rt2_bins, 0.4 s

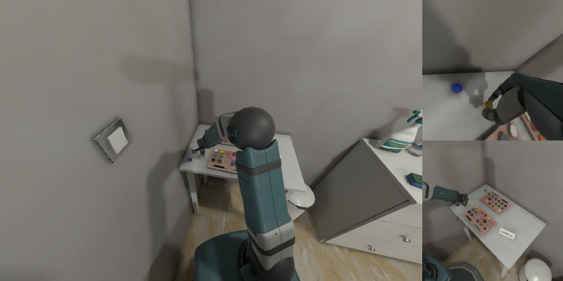R 608 125 40, 0 0 -100, 98 20 0, 8, tips 15 31 124, 16 64 125, 6 44 71. Base. Camera 22 161 687, 72 -11 -68, -15 -99 0

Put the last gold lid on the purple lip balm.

0 101 76 143 128 128 105 255 128 128 128 128 128 128 128 128 126 128 128 128
